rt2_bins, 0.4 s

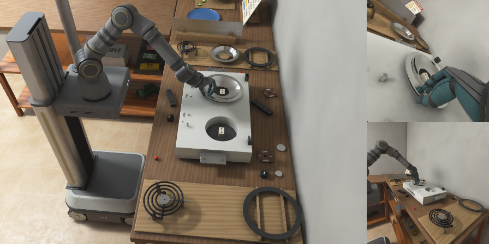R 564 37 94, 9 7 -99, 81 57 12, 16, tips 13 21 106, 17 48 106, 3 51 106. Base. Camera 573 -1089 1140, -7 67 -74, 99 10 0

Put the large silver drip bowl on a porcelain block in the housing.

0 128 128 128 128 128 128 199 127 112 132 128 135 130 128 135 130 128 128 128
